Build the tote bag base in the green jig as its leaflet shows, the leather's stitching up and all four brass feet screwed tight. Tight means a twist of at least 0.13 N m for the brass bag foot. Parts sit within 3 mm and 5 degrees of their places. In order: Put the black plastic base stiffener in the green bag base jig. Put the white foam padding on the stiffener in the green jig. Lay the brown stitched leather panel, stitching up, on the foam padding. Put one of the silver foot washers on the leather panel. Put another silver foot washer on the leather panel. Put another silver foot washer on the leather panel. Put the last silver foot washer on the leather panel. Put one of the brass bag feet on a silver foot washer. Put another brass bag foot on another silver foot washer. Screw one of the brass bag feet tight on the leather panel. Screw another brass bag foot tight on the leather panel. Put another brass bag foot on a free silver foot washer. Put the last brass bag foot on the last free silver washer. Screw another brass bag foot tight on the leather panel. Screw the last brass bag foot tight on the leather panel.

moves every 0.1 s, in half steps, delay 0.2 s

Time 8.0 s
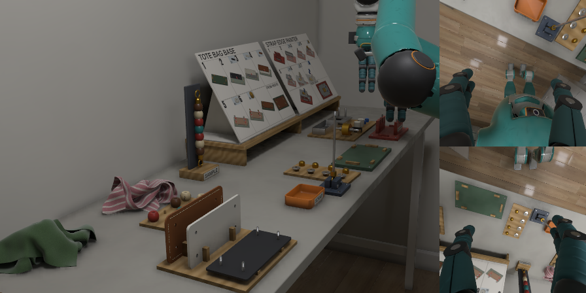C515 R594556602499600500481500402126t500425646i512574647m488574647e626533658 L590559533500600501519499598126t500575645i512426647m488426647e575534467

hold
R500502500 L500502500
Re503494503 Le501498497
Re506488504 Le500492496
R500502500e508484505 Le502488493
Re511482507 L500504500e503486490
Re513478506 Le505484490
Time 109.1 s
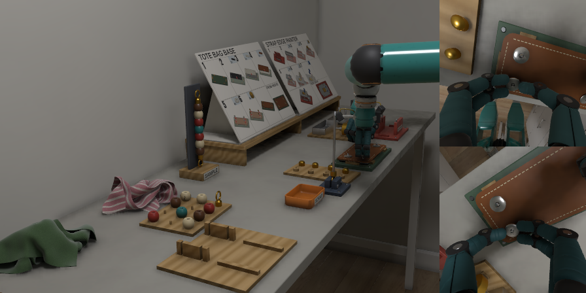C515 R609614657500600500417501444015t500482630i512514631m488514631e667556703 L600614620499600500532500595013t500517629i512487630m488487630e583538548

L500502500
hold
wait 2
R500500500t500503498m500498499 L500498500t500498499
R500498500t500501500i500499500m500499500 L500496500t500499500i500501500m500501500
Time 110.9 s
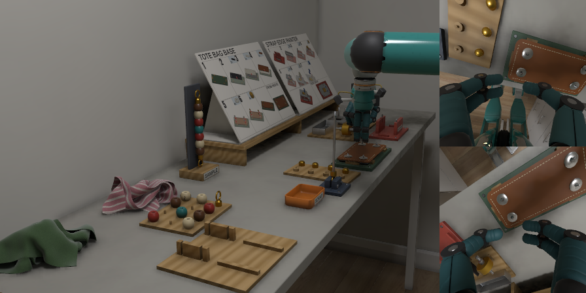C515 R609599657500600500417500444029t500476629i512522631m488522631e665550704 L597600615499600500532500595029t500524630i512478631m488478631e581530542

R500500500 Lm500499500
Lt500506506i500494506m500494506
Lt500520515i500478515m500478515
Lt500538516i500460516m500461516
Lt500538509i500457508m500458508
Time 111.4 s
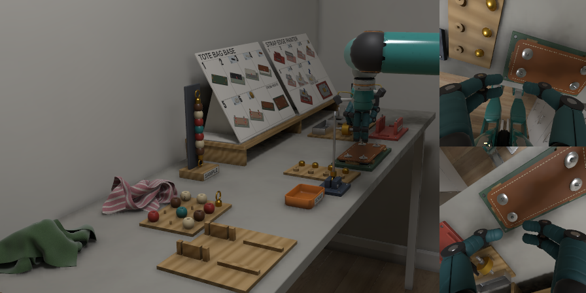C515 R609599657500600500417500444029t500476629i512522631m488522631e665550704 L597600615499600500532500595037t500527634i512474635m488474635e581530542

Lt500527502m500472501
Lt500516498m500486498
Li500496499m500495499
hold
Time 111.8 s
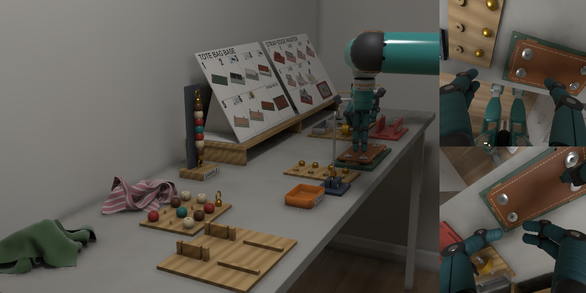C515 R609599657500600500417500444029t500476629i512522631m488522631e665550704 L597600615499600500532500595124t500569647i512429647m488429647e581530542

Li500499500
Rt500494506i500506505m500506505
Rt500480515i500522514m500522514
Rt500461517i500540516m500540516
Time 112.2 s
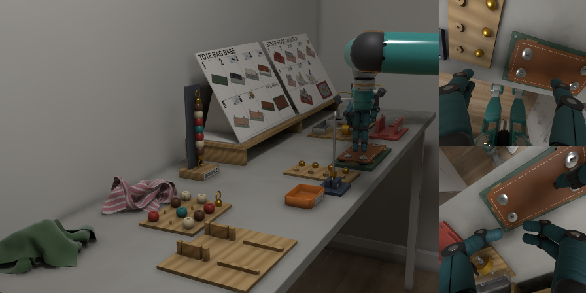C515 R609600657500600500417500444029t500476630i512522631m488522631e665550704 L597600615499600500532500595126t500575645i512426646m488426646e581530542

Rt500462510i500543509m500543509
Rt500473501
Rt500485497i500513498m500513498
Rt500492498
